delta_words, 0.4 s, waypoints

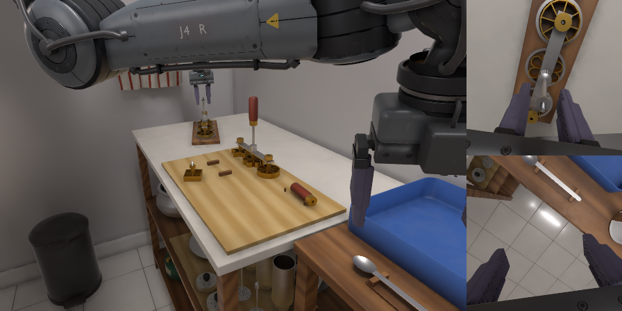R 179 180 266, 9 99 13, 96 -5 -27, 94. L -131 276 1265, 2 100 2, -98 3 -18, 35. Base. Camera 417, -1 38 92, 100 3 0

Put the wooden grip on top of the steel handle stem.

R right 0 L right 4 up 52 near 22 tipnear 1 ccw 8 tipright 1
